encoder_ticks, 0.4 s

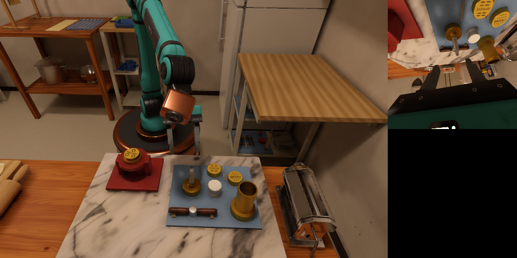R joints -16 -1 110 -13 35 20, 746 166 186, 61 4 -79, -8 100 -1, 62. Camera 1192 154 628, -77 7 -64, 8 100 1
1866,2035,3295,1898,2445,2274,62

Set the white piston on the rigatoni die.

1781,2097,3261,1775,2439,2469,62
